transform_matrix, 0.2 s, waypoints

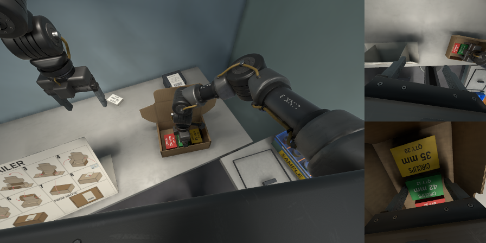R 485 -69 19, 0 0 -100, -100 -5 0, 93. L 471 236 370, 0 0 -100, 0 -100 0, 94. Base. Head -9 57. Camera 119 -10 758, 53 -8 -84, -15 -99 0
right matrix: 0.050 -0.999 0.002 0.485 -0.999 -0.050 -0.002 -0.069 0.002 -0.002 -1.000 0.019; gripper: 0.093
left matrix: 1.000 -0.001 0.001 0.471 -0.001 -1.000 0.001 0.236 0.001 -0.001 -1.000 0.370; gripper: 0.094
base: 0.000 0.000 0.000
head: -0.149 1.001

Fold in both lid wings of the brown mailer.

right matrix: 0.050 -0.999 0.004 0.485 -0.999 -0.050 -0.002 -0.068 0.002 -0.004 -1.000 0.023
left matrix: 1.000 -0.001 0.002 0.471 -0.001 -1.000 0.001 0.235 0.002 -0.001 -1.000 0.370
